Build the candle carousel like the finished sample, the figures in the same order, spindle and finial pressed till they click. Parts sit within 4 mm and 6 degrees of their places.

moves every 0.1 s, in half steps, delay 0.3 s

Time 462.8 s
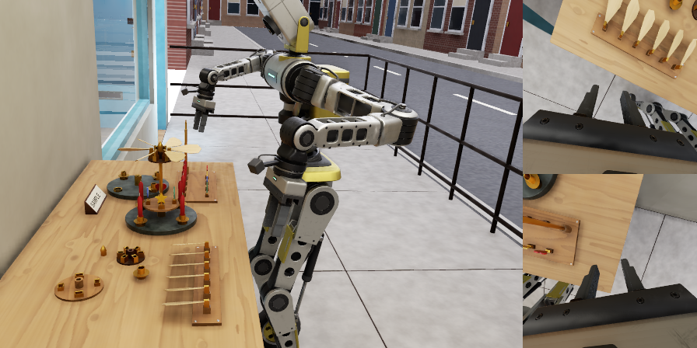C519 R442618713483598489446500584040e507551764 L512613481480598493466500594040e584560523

B515499434
R502500501 L500500500 B515499435
B514499440
B511500451
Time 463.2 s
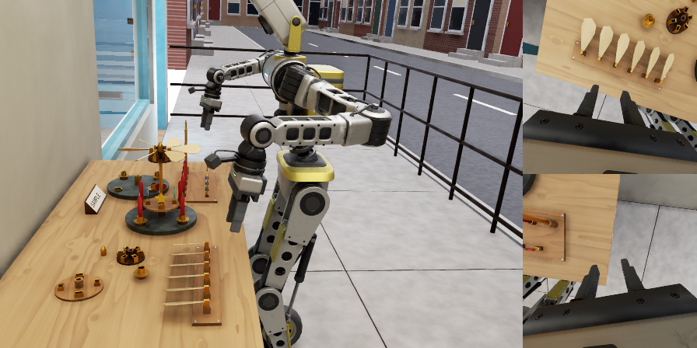C519 R449618725481598491457500590040e520551766 L486613485479598496479500598040e563560517

B508500466
L504500499 B504500483
R498500499
R498500499 L503500499
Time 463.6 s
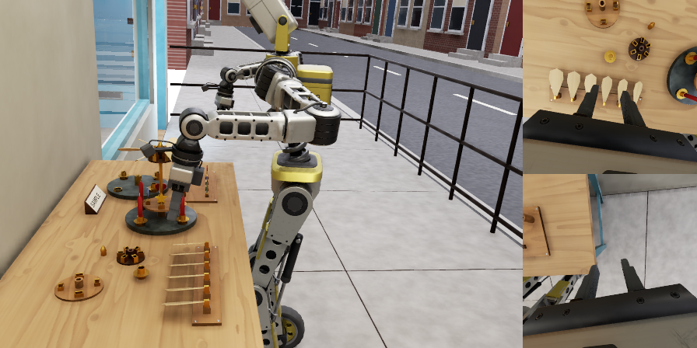C519 R460618739480598495474500597040e538551766 L453613497479598500497500600040e535560514

hold
hold
L500498500
hold
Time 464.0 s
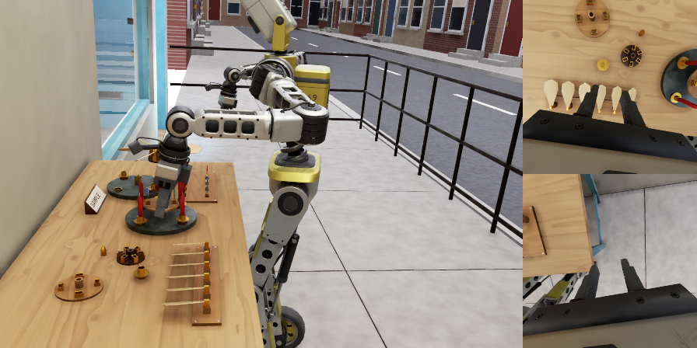C519 R462618741480598495477500597040e540551766 L449613499479598500500500600040e531560514

hold
L482512492499496502487
L460526480501490504500
L438538470500486506500
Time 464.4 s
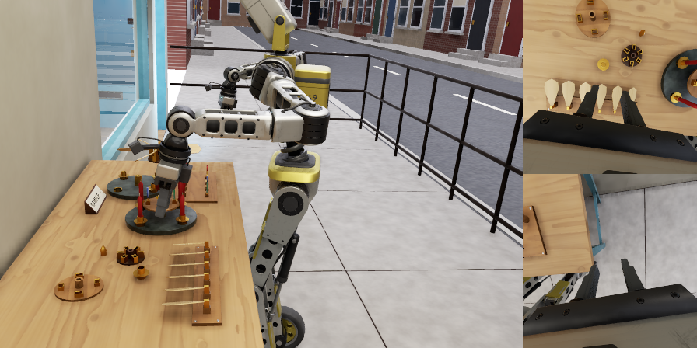C519 R462618741480598495477500597040e540551766 L449613499479598500500500600040e531560514

L424548463499482508500
L415554458499480510500
L409556456498480512500
L408556454496480511500
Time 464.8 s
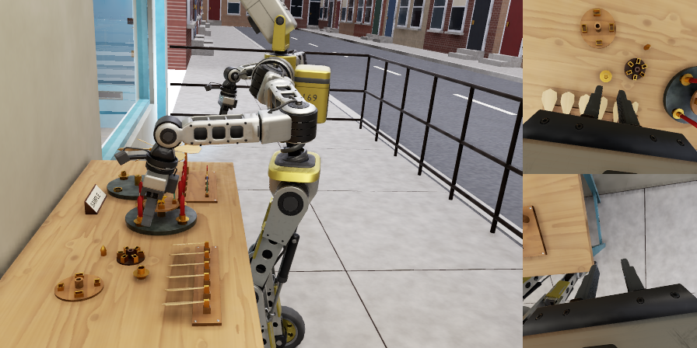C519 R462618741480598495477500597040e540551766 L439619494476597499492499600027e524559512

L411554453496478511500
L416552456496480511500e377480519
L424552462495482509500
L450548474496488505500
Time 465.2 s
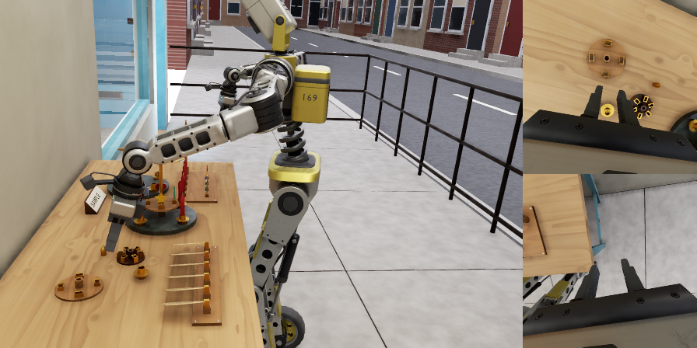C519 R462618741480598495477500597040e540551766 L420632484469595493477499597027e504554509

L472540488499494504500
L491524495e487526508
hold
hold
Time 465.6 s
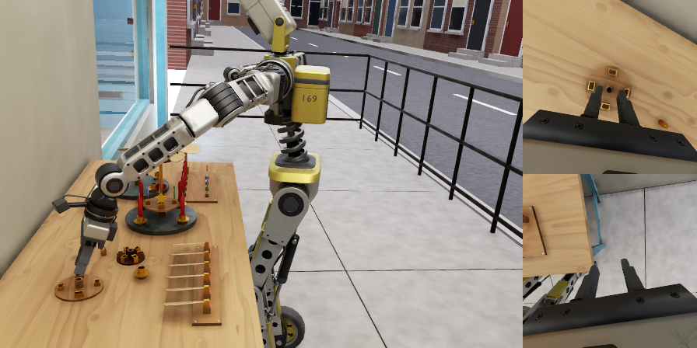C519 R462618741480598495477500597040e540551766 L407642478466593488467500594027e480552515

hold
hold
hold
L499516502
L499532504499500502500
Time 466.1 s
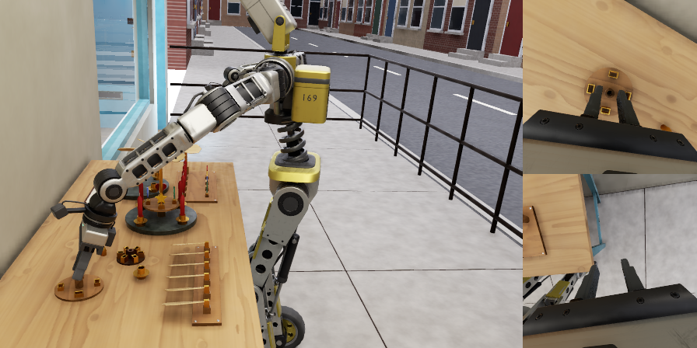C519 R462618741480598495477500597040e540551766 L406644477465593488466500594027e478555516

L499534504
L499524502
L499512502
L500504500500500500473
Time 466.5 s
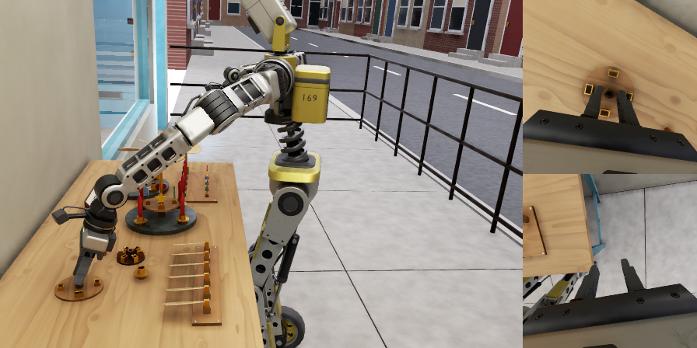C519 R462618741480598495477500597040e540551766 L406648478464593487466500594027e477557516

hold
hold
hold
L500496500
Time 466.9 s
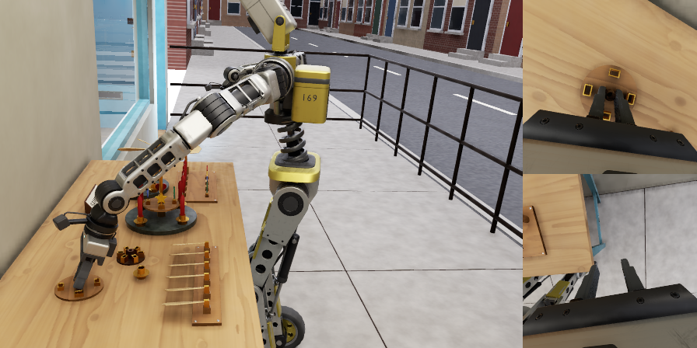C519 R462618741480598495477500597040e540551766 L406651478464593487466500594017e476559517

L500470500
L500440500
L502408501
L499386502
L495376513500504500500
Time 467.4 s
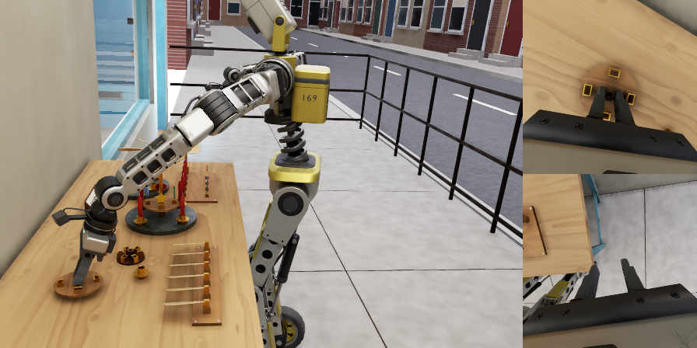C519 R462618741480598495477500597040e540551766 L406646478464592487466500594017e477557516

L490380530500508500500
L479402562501514498500
L466430592501520498500
L459458613500524500500
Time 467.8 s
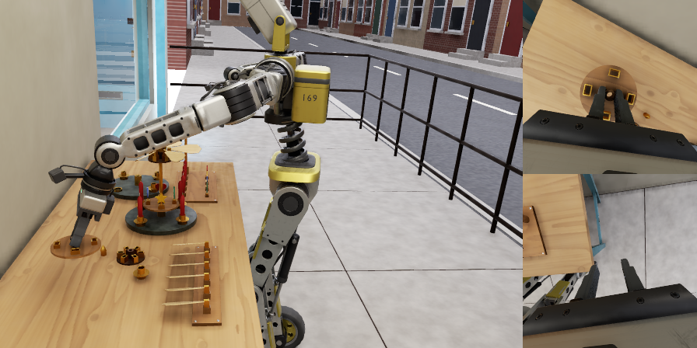C519 R462618741480598495477500597040e540551766 L405622480464592488468500595017e488550512

L456478622500526500500
L457492625500528500500
L457498625502528501500
L457500625502528501500
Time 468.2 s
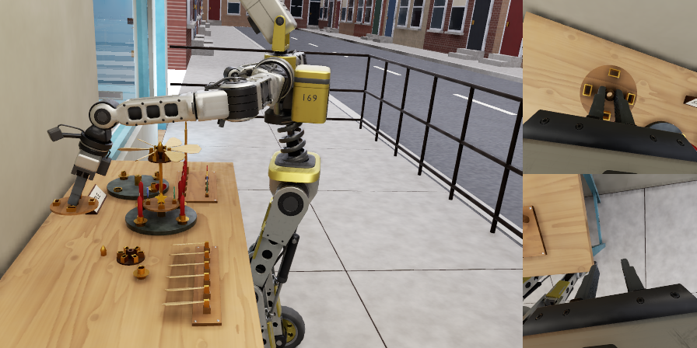C519 R462618741480598495477500597040e540551766 L398608500463593493482500598017e490549511

L457500625500528500500
L457500625500528500500
L457502625502528501500e433486534
L459500626502528501500e431486540
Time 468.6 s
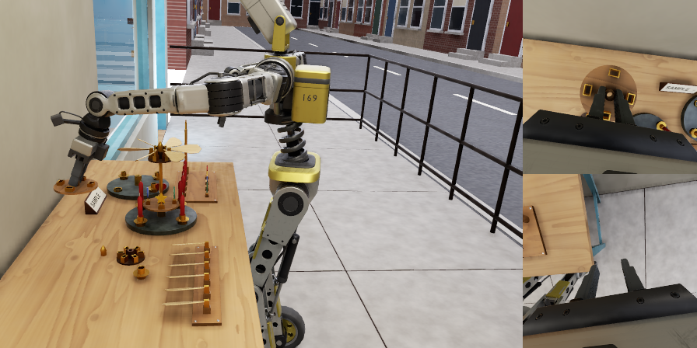C519 R462618741480598495477500597040e540551766 L389608527462593501503500600017e482547514

L462498624500526500500e431486546
L469500627500528500500
L477498629500528500500
L488500629500528500500
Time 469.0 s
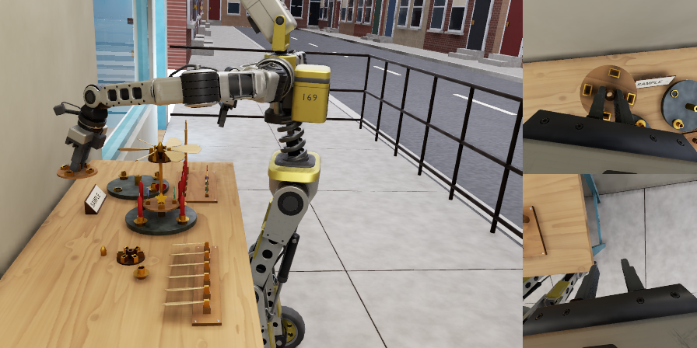C519 R462618741480598495477500597040e540551766 L380608555463593509524500597017e467544521

L498500628502528501500
L510498630502528501500
L521498630500528500500e461490552
L531500627500528500500e462490555
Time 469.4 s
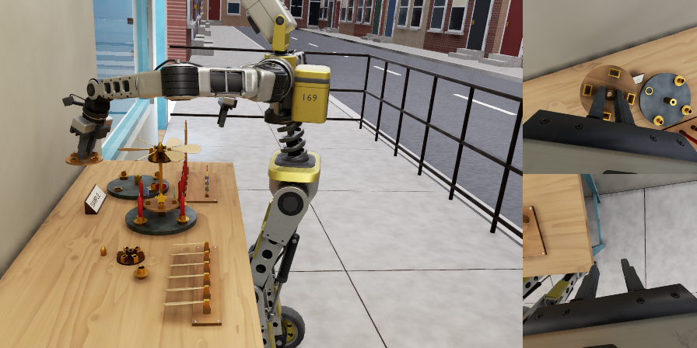C519 R462618741480598495477500597040e540551766 L376608582466593516544500590017e454543532

L538500625500528500500e467494554
L542500624502528501500e468500557
L544500625502528501500e470496562
L543498622500528500500
